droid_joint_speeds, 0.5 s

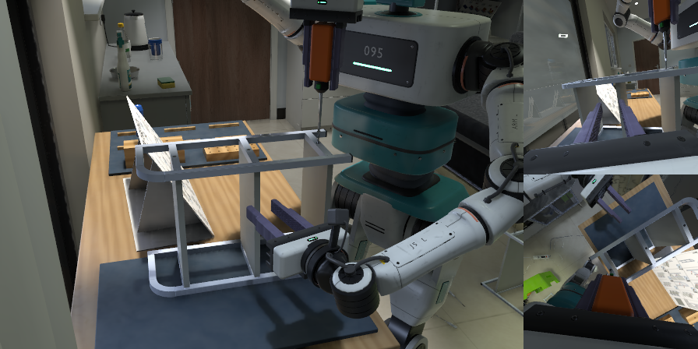R joints 123 15 -79 102 -55 100 72, 306 -7 423, 2 0 -100, 37 -93 0, 42. L joints 65 32 -83 52 -11 82 71, 512 50 231, -23 -97 0, -97 23 -1, 40. Torso joints 382. Base. Camera 1042 621 675, -61 -67 -43, -74 68 0

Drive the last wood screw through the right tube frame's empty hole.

[-0.03, 0.01, -0.02, 0.06, -0.04, -0.04, 0.02, 0.75, 0.00, 0.00, 0.00, 0.00, 0.00, 0.00, 0.00, 0.69, 0.000, 0.000, 0.000, 0.000]
